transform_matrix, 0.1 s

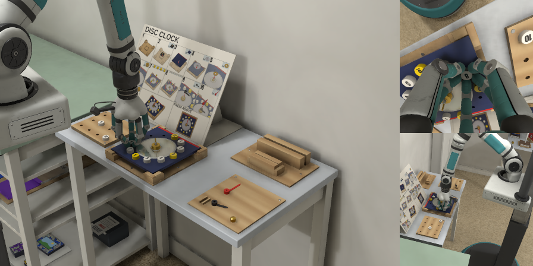R 435 138 48, 0 0 -100, 93 36 0, 19, tips 0 -17 147, 17 -5 147, 10 15 147, -10 14 147, -17 -5 146. Base. Camera -260 -1207 923, 50 71 -49, 81 -58 -1
matrix: -0.361 0.932 -0.003 0.435 0.932 0.361 0.004 0.138 0.005 -0.001 -1.000 0.048; gripper: 0.019; thumb: 0.000 -0.017 0.147; index: 0.017 -0.005 0.147; middle: 0.010 0.015 0.147; ring: -0.010 0.014 0.147; little: -0.017 -0.005 0.146
base: 0.000 0.000 0.000

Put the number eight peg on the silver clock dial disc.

matrix: -0.385 0.923 -0.004 0.434 0.923 0.385 0.003 0.145 0.005 -0.002 -1.000 0.064; gripper: 0.020; thumb: 0.000 -0.018 0.146; index: 0.017 -0.005 0.146; middle: 0.011 0.016 0.146; ring: -0.010 0.015 0.146; little: -0.018 -0.005 0.145
